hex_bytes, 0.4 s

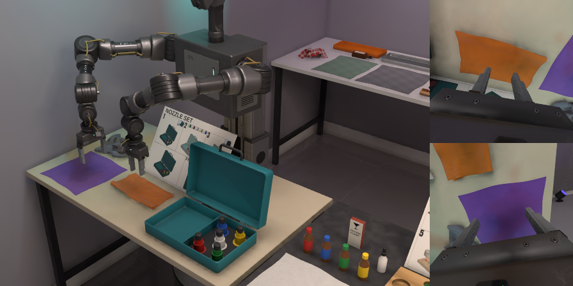R -535 1118 1998, 0 100 0, -66 0 -75, 100. L -334 1122 1881, 0 100 0, -75 0 66, 46. Base. Camera 1230, -1 47 88, 100 2 0

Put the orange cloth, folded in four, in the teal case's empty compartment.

8008008008008008001857FF7FD8DA802800820960800800800
